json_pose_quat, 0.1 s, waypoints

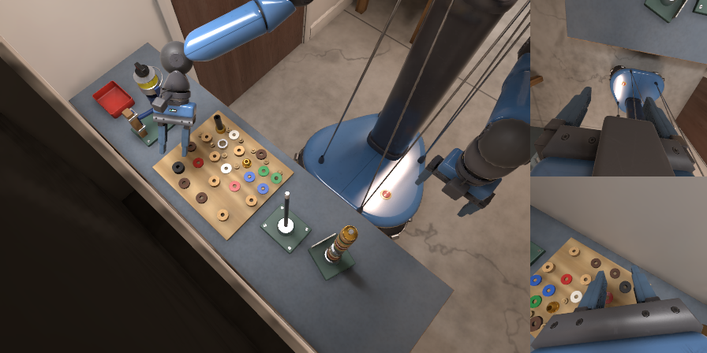R 657 -311 140, 61 35 -72, 63 -76 17, 44. L 338 240 202, 0 0 -100, 0 -100 0, 94. Base. Camera 759 162 892, -25 -30 -92, -70 72 -5
{"right": {"position": [0.657, -0.311, 0.140], "rotation": [0.053, -0.860, -0.344, -0.373], "gripper": 0.044}, "left": {"position": [0.338, 0.240, 0.202], "rotation": [0.000, -1.000, 0.000, 0.000], "gripper": 0.094}, "base": [0.000, 0.000, 0.000]}

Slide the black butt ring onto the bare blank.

{"right": {"position": [0.671, -0.328, 0.136], "rotation": [0.086, -0.891, -0.201, -0.397]}, "left": {"position": [0.337, 0.239, 0.202]}, "base": [0.000, -0.001, 0.000]}
